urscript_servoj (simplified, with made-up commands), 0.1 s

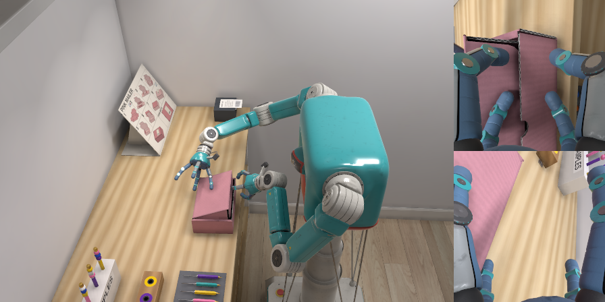R joints 42 37 -41 83 105 -45 20, 538 -76 974, 22 89 -40, 97 -16 19, 126, tips 0 -73 124, 73 0 123, 0 73 123, -73 0 123. L joints 28 5 -64 115 -6 -78 110, 353 -98 935, 62 -49 -61, -75 -60 -28, 55, tips 0 35 123, 35 0 123, 0 -34 123, -34 0 123. Torso joints 514. Base. Camera 268 1186 2196, 8 -76 -64, -100 -6 -5
right: servoj([0.7248, 0.6432, -0.7150, 1.4498, 1.8346, -0.7933, 0.3437])
right: rq_move(0)
right: set_thumb([0.000, -0.073, 0.124])
right: set_index([0.073, 0.000, 0.123])
right: set_middle([0.000, 0.073, 0.123])
right: set_ring([-0.073, 0.000, 0.123])
left: servoj([0.4804, 0.0916, -1.1215, 2.0009, -0.1118, -1.3536, 1.9258])
left: rq_move(143)
left: set_thumb([0.000, 0.035, 0.123])
left: set_index([0.035, 0.000, 0.123])
left: set_middle([0.000, -0.034, 0.123])
left: set_ring([-0.034, 0.000, 0.123])
set_torso([0.514])
set_base([0.000, 0.000, 0.0000])

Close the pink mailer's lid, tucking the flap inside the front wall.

right: servoj([0.7108, 0.6476, -0.7171, 1.4735, 1.8079, -0.7686, 0.3254])
right: set_thumb([0.000, -0.080, 0.120])
left: servoj([0.4816, 0.0975, -1.1150, 2.0063, -0.0991, -1.3427, 1.9208])
left: rq_move(129)
left: set_middle([0.000, -0.041, 0.124])
set_base([0.000, 0.000, -0.0004])
